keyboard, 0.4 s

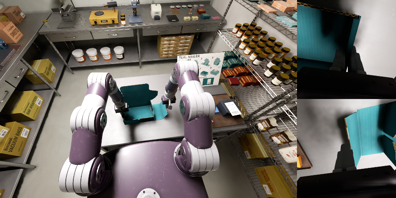R 146 820 482, 1 100 0, -99 1 -15, 0. L -195 854 430, 0 100 0, -99 0 -16, 13. Base. Head -8 56. Camera 901, 0 83 56, 100 0 0

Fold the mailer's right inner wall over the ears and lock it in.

R> d50 f18 w9 L> x13
